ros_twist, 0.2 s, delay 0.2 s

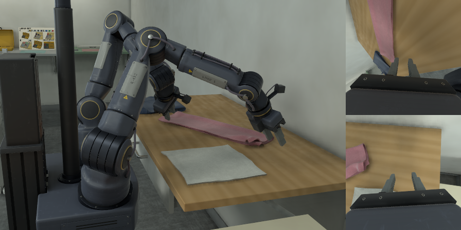R 600 -186 970, 57 12 -81, 21 -98 0, 45. L 352 162 969, 33 58 -75, -66 -42 -62, 26. Base. Camera -49 -1106 1354, 30 91 -28, 95 -30 3

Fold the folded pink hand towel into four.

right_twist: {linear: {x: 0.002, y: 0.007, z: 0.000}, angular: {x: 0.00, y: 0.00, z: 0.00}}
right_gripper: {position: 0.045}
left_twist: {linear: {x: 0.002, y: 0.007, z: -0.002}, angular: {x: 0.00, y: 0.00, z: 0.00}}
left_gripper: {position: 0.026}
cmd_vel: {linear: {x: 0.004, y: -0.020}, angular: {z: 0.00}}
